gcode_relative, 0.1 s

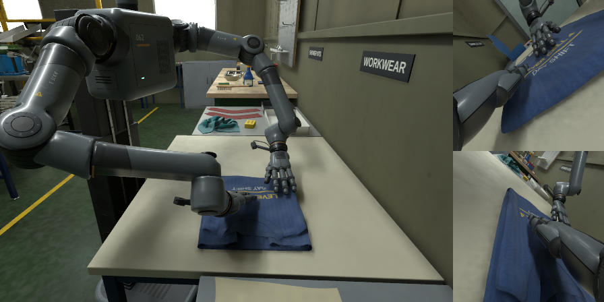R 443 -176 790, 5 18 -98, 10 98 19, 28, tips 58 103 74, 33 143 96, 6 153 101, -22 145 97. L 539 44 792, 15 -27 -95, -27 91 -30, 28, tips 57 -103 74, 33 -143 97, 6 -153 102, -22 -144 97. Base. Camera 639 -751 1268, -31 87 -39, 94 34 -1

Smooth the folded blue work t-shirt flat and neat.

T1 G91 G1 X0.1 Y0.7 Z-3.2 A0.3 B0.1 C0.0 S27.8
T2 G91 G1 X0.8 Y-1.3 Z-5.7 A-0.2 B-0.2 C-0.3 S28.0
